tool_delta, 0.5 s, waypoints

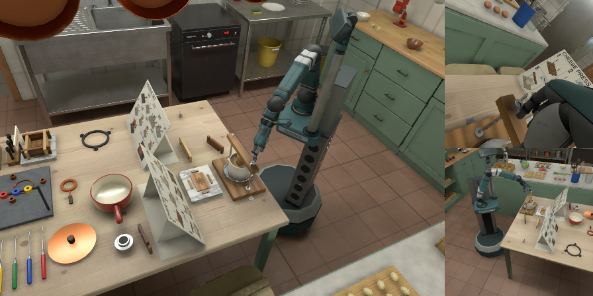R 249 980 1035, -1 100 0, -55 -1 -83, 33, tips 15 14 125, 15 81 125, 6 43 74. Base. Camera 1201, 6 68 73, 100 -8 0

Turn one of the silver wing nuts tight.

R527534501500500496499t500499500i501496500m500500500 B500500500
